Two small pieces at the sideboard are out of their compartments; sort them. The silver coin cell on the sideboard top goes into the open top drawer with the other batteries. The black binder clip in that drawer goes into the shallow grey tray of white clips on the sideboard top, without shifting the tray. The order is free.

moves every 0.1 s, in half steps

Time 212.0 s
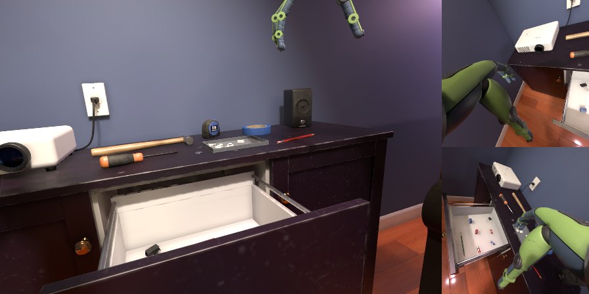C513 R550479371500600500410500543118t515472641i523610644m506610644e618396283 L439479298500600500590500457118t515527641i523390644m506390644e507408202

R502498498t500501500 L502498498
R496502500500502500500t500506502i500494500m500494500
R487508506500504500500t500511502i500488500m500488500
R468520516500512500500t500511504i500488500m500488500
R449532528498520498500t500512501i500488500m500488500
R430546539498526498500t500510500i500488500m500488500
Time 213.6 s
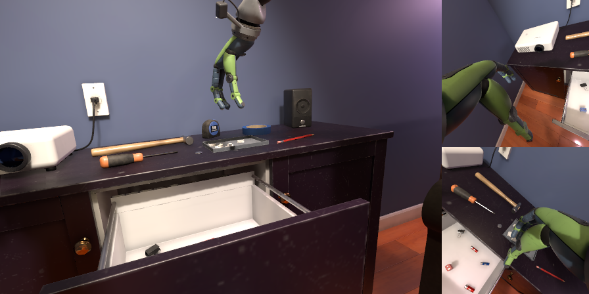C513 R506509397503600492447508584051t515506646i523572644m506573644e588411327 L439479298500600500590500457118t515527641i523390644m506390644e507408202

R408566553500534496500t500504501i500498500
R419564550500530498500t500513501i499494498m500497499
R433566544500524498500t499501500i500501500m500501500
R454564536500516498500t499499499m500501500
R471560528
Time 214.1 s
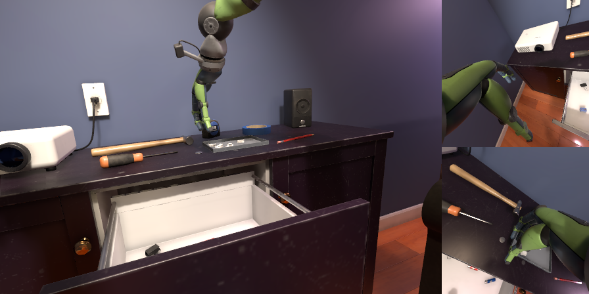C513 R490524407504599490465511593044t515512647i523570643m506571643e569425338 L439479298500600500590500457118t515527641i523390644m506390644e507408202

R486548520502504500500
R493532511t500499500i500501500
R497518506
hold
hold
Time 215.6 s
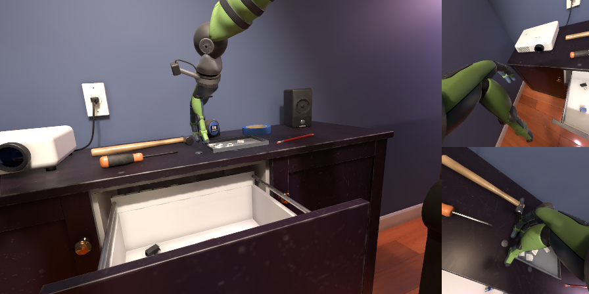C513 R488531410504599490467510594047t515509646i523572644m506572643e564429341 L439479298500600500590500457118t515527641i523390644m506390644e507408202

R498500496
R496504497
R496506497
R494508497
R493508495
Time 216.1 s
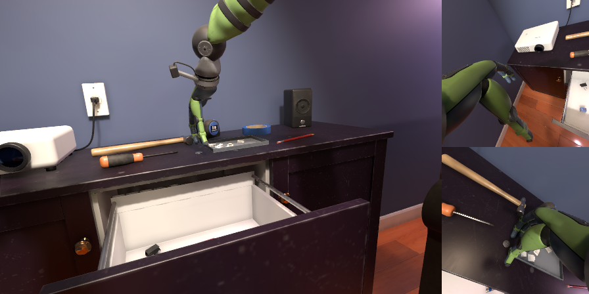C513 R486533410504599490467510594047t515509646i523572644m506572643e564430341 L439479298500600500590500457118t515527641i523390644m506390644e507408202

R493508495
R495506495
R496506497
R496506497
R496508497e497512508
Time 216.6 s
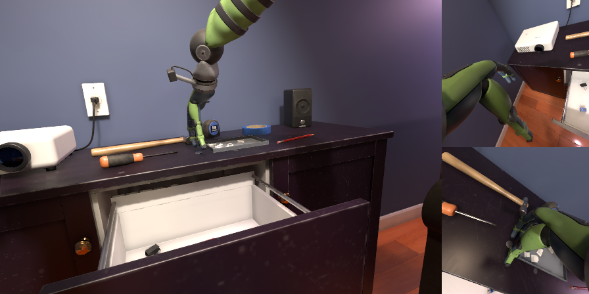C513 R485535409504599490467510594047t515509646i523572644m506572643e562431341 L439479298500600500590500457118t515527641i523390644m506390644e507408202

R498508496
R500510498
R500510498
R500510498
R500510498
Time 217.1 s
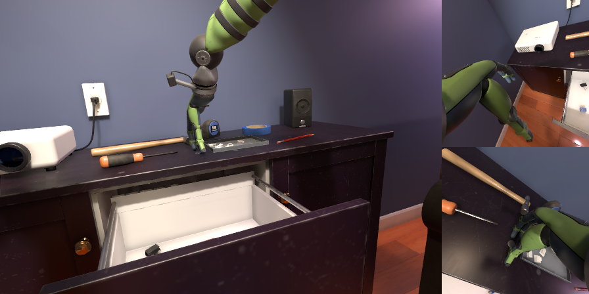C513 R485537409504599490467510594047t515509646i523572644m506572643e562432342 L439479298500600500590500457118t515527641i523390644m506390644e507408202

R502510498
R502510496
R502510496
R502496496
hold
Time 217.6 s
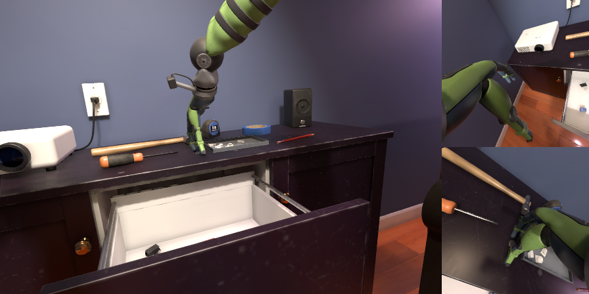C513 R485538409503600491467510594047t515509646i523572643m506572643e561433342 L440479298500600500590500457118t515527641i523390644m506390644e507408202

Ri500501501
hold
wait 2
R502498496
R503500490
R506500481
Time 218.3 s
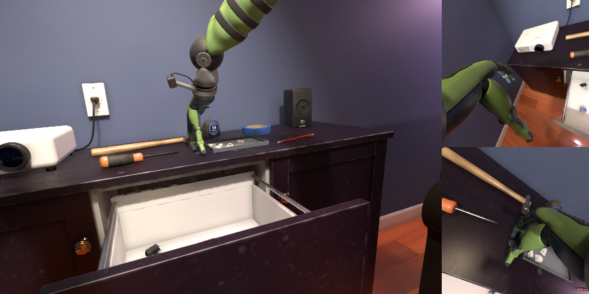C513 R485538409503599490467510594048t515509646i523573644m506572643e561432342 L439479298500600500590500457118t515527641i523390644m506390644e507408202

R508500469i501499500
R511500460
R512500452
R512498450i500499500
R512498448
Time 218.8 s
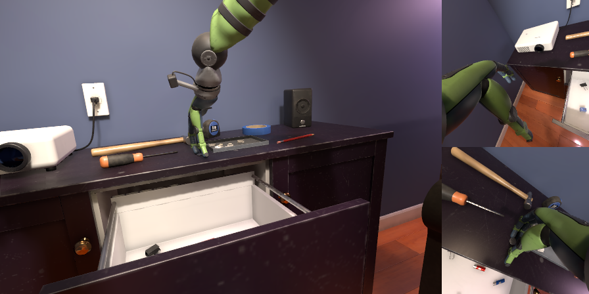C513 R487538402503600491467510594047t515509646i524572644m506572643e562428338 L440479298500600500590500457118t515527641i523390644m506390644e507408202

R514498450
R512500450i499500500
R513500454
R513500456
R513498460
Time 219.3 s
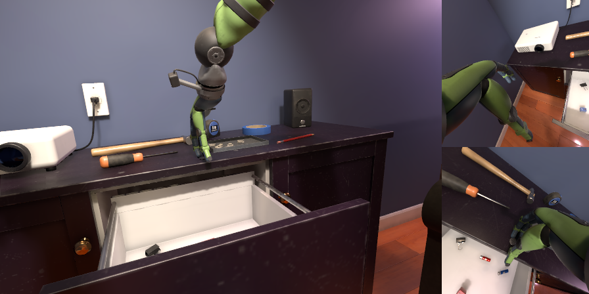C513 R489538391503600491467510594047t515509646i523572644m506572643e564423334 L440479298500600500590500457118t515527641i523390644m506390644e507408202

R512500462
R511500471
R507500477
R504500485504502502500
R503502492510502503500
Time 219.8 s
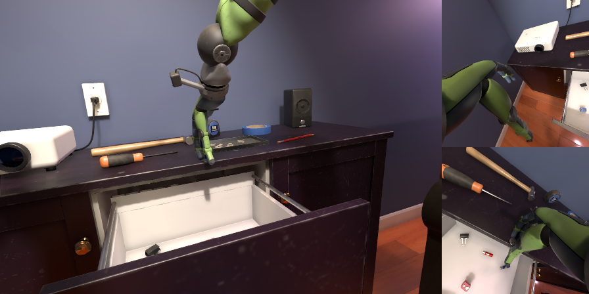C513 R491538387503600492467509594047t515509646i523572644m506572643e565420331 L440479298500600500590500457118t515527641i523390644m506390644e507408202

R503506494521500508500
R503506494531500510500
R505506491538500512500
R503506490542500513500
R503508490542500515500
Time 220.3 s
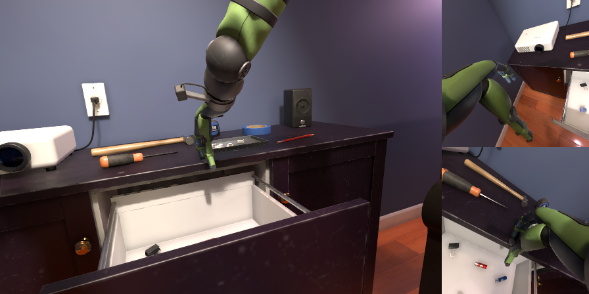C513 R492540387496599516468484593047t515509646i523572644m506572643e561417326 L439479298500600500590500457118t515527641i523390644m506390644e507408202

R501508488542498517500
R501510490542498517500
R499512492544498515500
R499514492540500513500
R500512496534500512500
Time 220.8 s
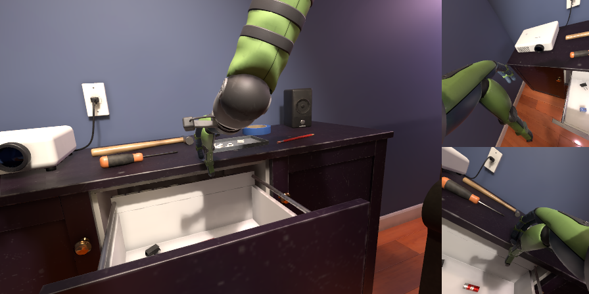C513 R491542387485588544471453583047t515509646i523572644m506572643e556422329 L439479298500600500590500457118t515527641i523390644m506390644e507408202

R500508496525500509500
R502504498
hold
hold
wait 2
R500500498
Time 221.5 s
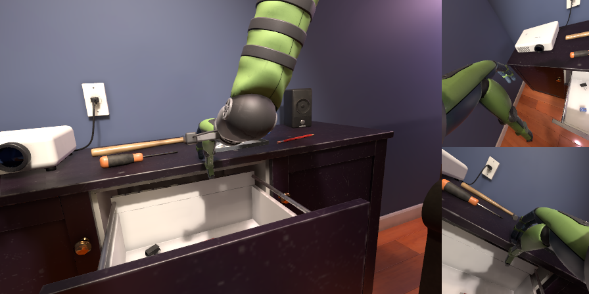C513 R491543387482584551472446579047t515509646i523572644m506572643e552426330 L440479298500600500590500457118t515527641i523390644m506390644e507408202

R500502498
R503502490t500504501i500497500m500499500
R506500485t500502500i500498500m500500501
R504498485t500504501m500499500
R503496494t500504500i500496499m500498499
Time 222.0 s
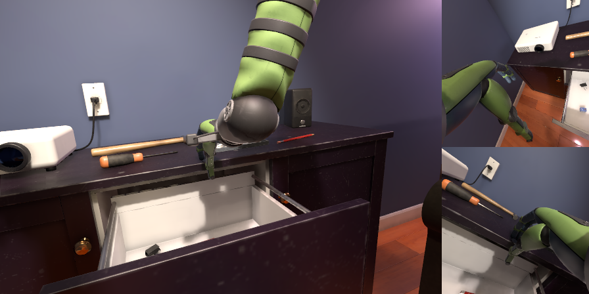C513 R491543386482584552472445579045t515512647i523571644m506573644e552426330 L440479298500600500590500457118t515527641i523390644m506390644e507408202

R500496500m500498499
R500494502
R498494504
R498492504
R498492504t500504501i500496500m500496500
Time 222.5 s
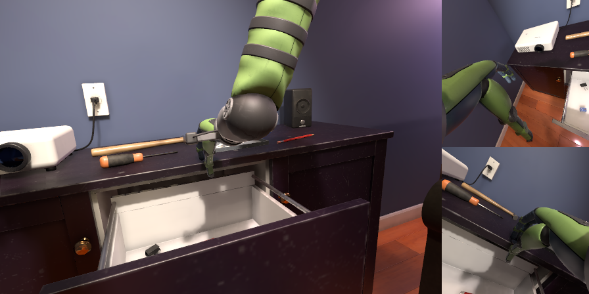C513 R491543386482584551472446579039t515516647i523568643m506571643e552426330 L439479298500600500590500457118t515527641i523390644m506390644e507408202

R498492502t500505501
R500492502t500501500i500500501m500499501
R500492502t500504499i500496501m500496501
R500494502t500507499m500491501
Rt500503500i500495500m500488500
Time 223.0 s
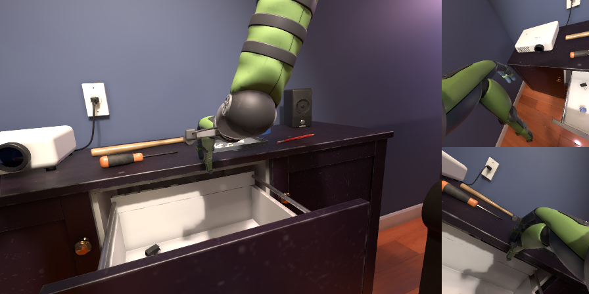C513 R491542387482584551472446579030t515520647i523564644m506566644e553425330 L439479298500600500590500457118t515527641i523390644m506390644e507408202

Rt500505500i500494500m500494500
Rt500504500i500494500m500499500
Rt500504500i500494500m500500499
Rt500504499i500499499
Rt500504500i499495498m500496499
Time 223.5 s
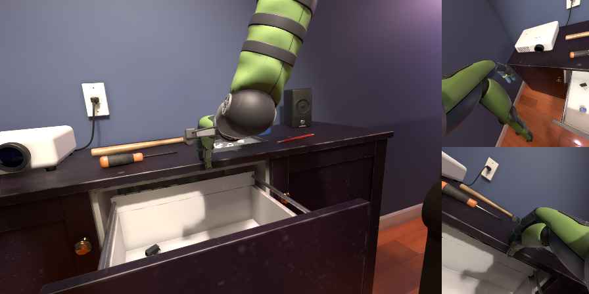C513 R491541388482584552472445579017t515527647i523558645m506559644e553425330 L440479298500600500590500457118t515527641i523390644m506390644e507408202

hold
R500498496
R502498496
R502496496t501503500m500498499
Ri500497499
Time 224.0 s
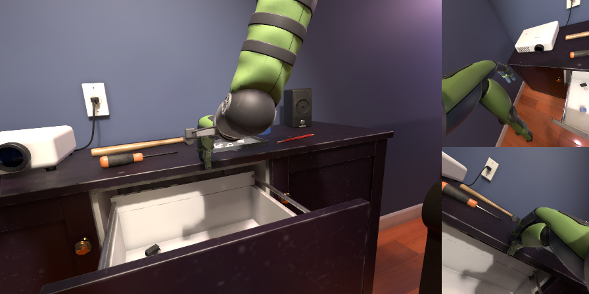C513 R491541388482584552472445579013t515528647i523556644m506557644e553425330 L439479298500600500590500457118t515527641i523390644m506390644e507408202

R500494498t500505500i500496499m500497499
R500494498
R500494498
R502494498t501505500i499497499m500497499
R502494498t501506500i499497499
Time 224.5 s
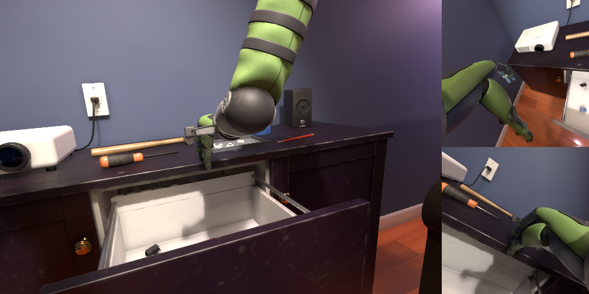C513 R491541387482584551472446579010t515530647i523553643m506556644e553424330 L439479298500600500590500457118t515527641i523390644m506390644e507408202

R502494498t501507500i500496499m500496499
R502494498
R502494496t500505500i500498500
R502494496
R502494496
